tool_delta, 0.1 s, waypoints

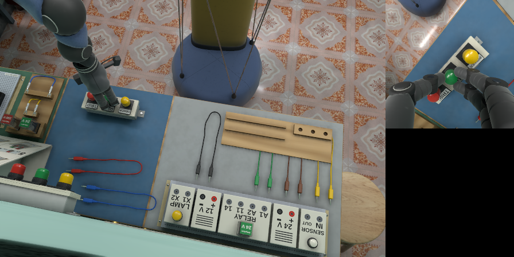R -287 861 428, 0 100 0, 45 0 -89, 15, tips 0 -20 176, 15 17 177, -15 18 177. Base. Camera 949, -2 94 34, 100 2 0

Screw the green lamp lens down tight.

R501501501500500567486t500511496i500493498m500493498 B500500500
